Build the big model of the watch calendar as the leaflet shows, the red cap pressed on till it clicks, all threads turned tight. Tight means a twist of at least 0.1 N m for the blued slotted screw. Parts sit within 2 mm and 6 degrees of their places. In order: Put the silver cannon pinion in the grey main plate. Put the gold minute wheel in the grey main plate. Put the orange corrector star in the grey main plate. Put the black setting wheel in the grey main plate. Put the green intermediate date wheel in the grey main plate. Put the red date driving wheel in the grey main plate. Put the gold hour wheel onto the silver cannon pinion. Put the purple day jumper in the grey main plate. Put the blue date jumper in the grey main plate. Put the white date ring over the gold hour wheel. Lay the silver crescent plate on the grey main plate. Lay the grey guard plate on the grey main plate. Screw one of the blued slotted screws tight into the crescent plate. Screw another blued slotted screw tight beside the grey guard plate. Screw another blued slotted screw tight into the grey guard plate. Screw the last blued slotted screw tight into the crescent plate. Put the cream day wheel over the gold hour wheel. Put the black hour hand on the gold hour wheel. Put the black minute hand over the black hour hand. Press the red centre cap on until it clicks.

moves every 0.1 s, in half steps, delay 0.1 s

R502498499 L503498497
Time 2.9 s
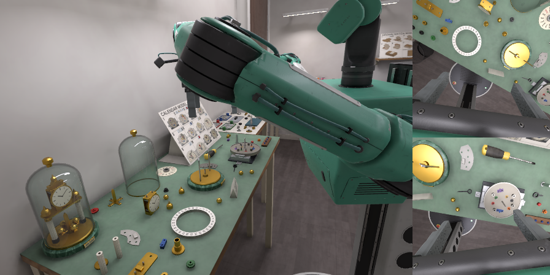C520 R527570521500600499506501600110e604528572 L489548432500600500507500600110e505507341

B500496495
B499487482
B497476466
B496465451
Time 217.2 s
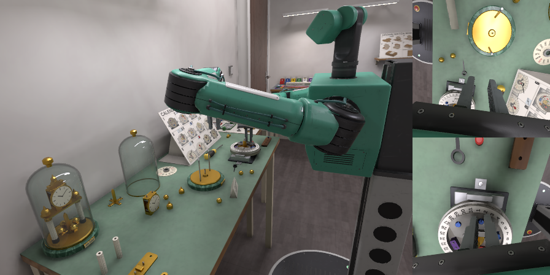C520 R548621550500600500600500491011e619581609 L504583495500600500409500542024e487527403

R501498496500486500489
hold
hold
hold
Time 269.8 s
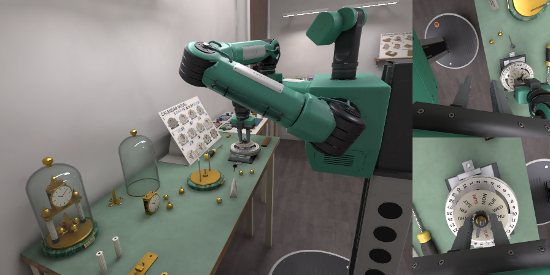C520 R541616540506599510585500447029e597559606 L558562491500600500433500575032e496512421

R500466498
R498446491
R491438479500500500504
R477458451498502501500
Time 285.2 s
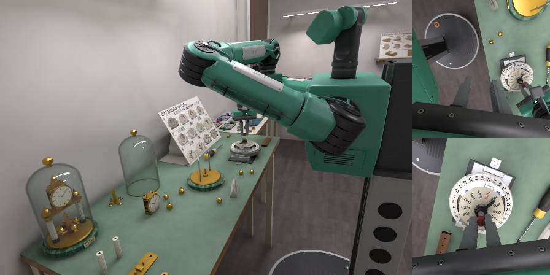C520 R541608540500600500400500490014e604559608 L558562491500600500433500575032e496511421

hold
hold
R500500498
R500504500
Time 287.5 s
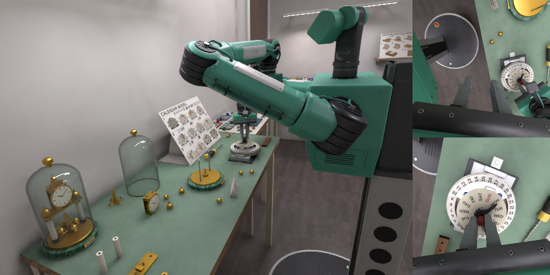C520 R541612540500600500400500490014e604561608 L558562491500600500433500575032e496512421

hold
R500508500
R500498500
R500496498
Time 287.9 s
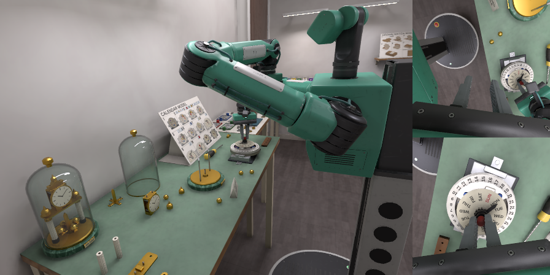C520 R541612540500600500400500490014e604561608 L558562491500600500433500575032e496512421

R500494498
hold
hold
R501498496
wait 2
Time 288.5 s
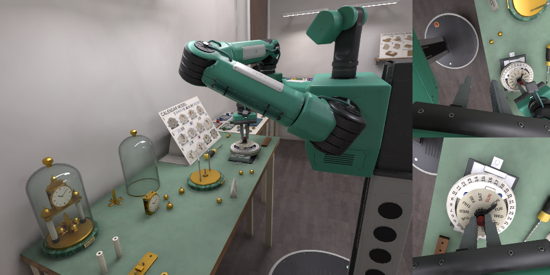C520 R541612540500600500400500490014e604561608 L558562491500600500433500575032e496511421

hold
R503498497500500500510
R503498497500500500506
hold
R500498498
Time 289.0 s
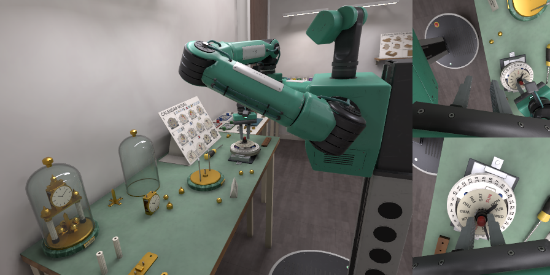C520 R541612540500600500400500490020e604561608 L558562491500600500433500575032e496511421

R500490500
R498470500
R500446494
R500426482
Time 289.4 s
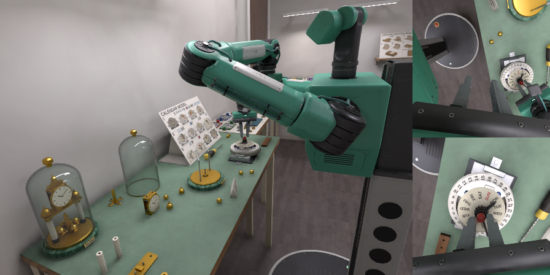C520 R541608540500600500400500490020e604560608 L557562491500600500433500575032e496511421

R503426470500500500540
R503446462
R502470466
R503488480
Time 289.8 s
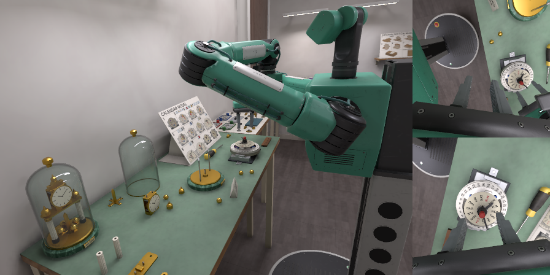C520 R541595534500600500400500490060e599554607 L558562491500600500433500575032e496511421

hold
hold
hold
hold
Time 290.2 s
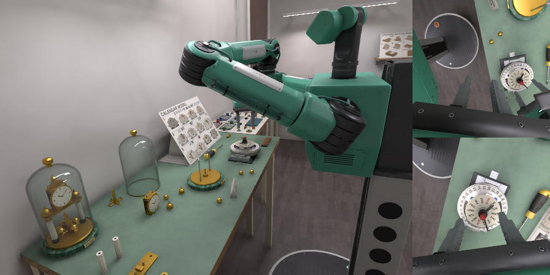C520 R542594533500600500400500490060e597553606 L558562491500600500433500575032e496511421

hold
hold
hold
hold
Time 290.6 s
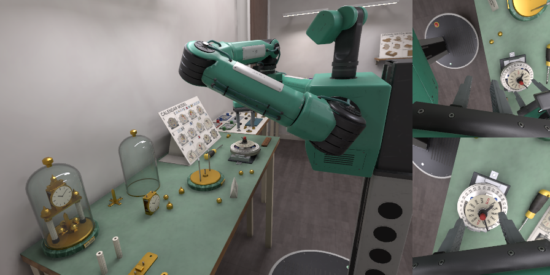C520 R541594533500600500400500490060e597553606 L558562491500600500433500575032e496511421

hold
hold
hold
hold
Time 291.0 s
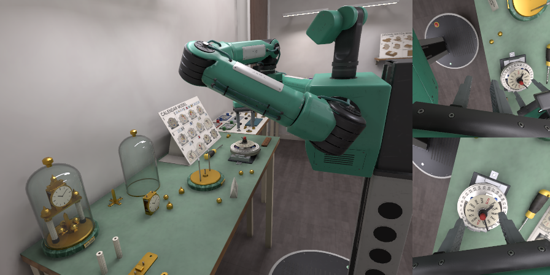C520 R541594533500600500400500490060e597553606 L558562491500600500433500575032e496511421

done
